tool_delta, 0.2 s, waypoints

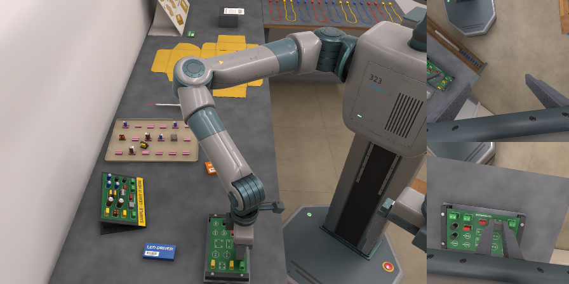R 81 940 557, 0 100 0, -6 0 -100, 18. L 350 630 337, 0 100 0, 73 0 -69, 128. Base. Camera 992, 0 68 73, 100 -1 0

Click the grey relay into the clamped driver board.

R500498501500500500482 L500500500500500500500 B500500500
